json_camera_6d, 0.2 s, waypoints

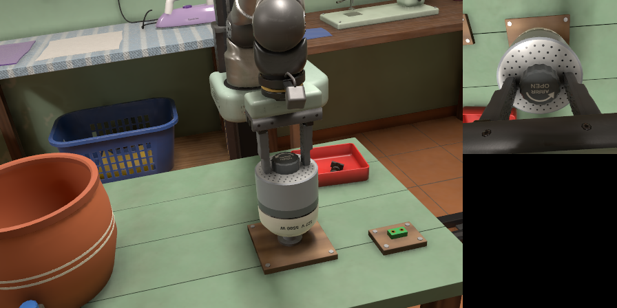R 89 11 763, 10 88 47, -97 18 -14, 57. Camera 551, -10 -88 -47
{"arm": {"position": [0.089, 0.011, 0.763], "rotation": [0.208, 0.446, -0.871, -0.973, 0.182, -0.139], "gripper": 0.057}}

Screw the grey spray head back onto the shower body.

{"arm": {"position": [0.089, 0.011, 0.763], "rotation": [0.600, 0.325, -0.731, -0.795, 0.352, -0.495], "gripper": 0.057}}
